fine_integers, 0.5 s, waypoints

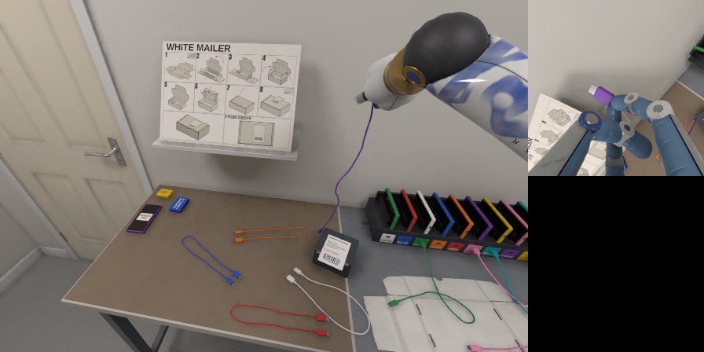R 568 19 563, 90 -1 -44, -44 -1 -90, 10, tips 0 28 101, 6 0 143, -6 0 143. Base. Camera 26 166 721, 79 13 -60, 17 -99 0
56783,1909,56289,-15470,15415,-9719,1042,0,2752,10079,644,-50,14320,-564,19,14328,0,0,0

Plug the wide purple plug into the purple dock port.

54323,-82,59107,-14590,16089,-10237,5,0,2749,10078,-213,-131,13856,180,-149,14040,15,-1,0
